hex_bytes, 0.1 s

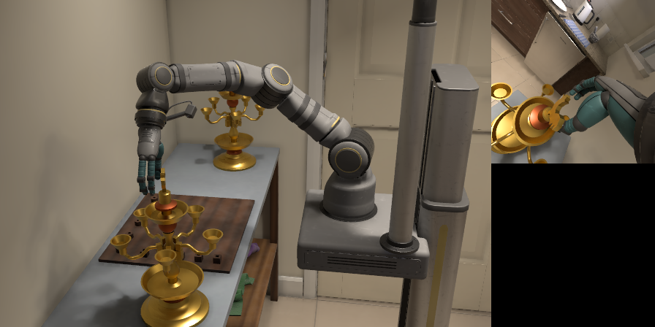R -202 513 1042, 0 100 0, -16 0 -99, 56, tips 10 6 105, 20 74 105, 5 74 105. Base. Camera 857, -1 42 91, 100 2 0

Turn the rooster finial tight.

8598078048017FF81642280C7FC801800800800800800800800800800
